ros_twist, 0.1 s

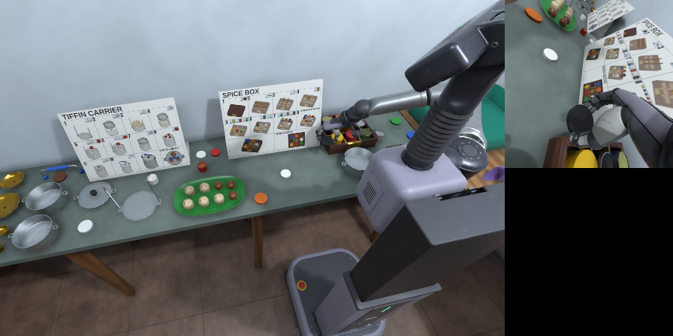R 463 -17 93, 0 0 -100, 50 87 0, 45, tips 13 10 105, 20 68 105, 5 68 105, -8 35 48. Base. Camera -266 435 916, 61 -11 -78, -20 -98 -2

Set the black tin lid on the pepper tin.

twist: {linear: {x: 0.139, y: -0.150, z: -0.004}, angular: {x: 0.00, y: 0.00, z: 0.00}}
gripper: {position: 0.031}
thumb: {thumb_x: 0.000, thumb_y: 0.000, thumb_z: 0.000}
index: {index_x: 0.000, index_y: 0.000, index_z: 0.000}
middle: {middle_x: 0.000, middle_y: 0.000, middle_z: 0.000}
ring: {ring_x: 0.000, ring_y: 0.000, ring_z: 0.000}
cmd_vel: {linear: {x: 0.000, y: 0.000}, angular: {z: 0.00}}
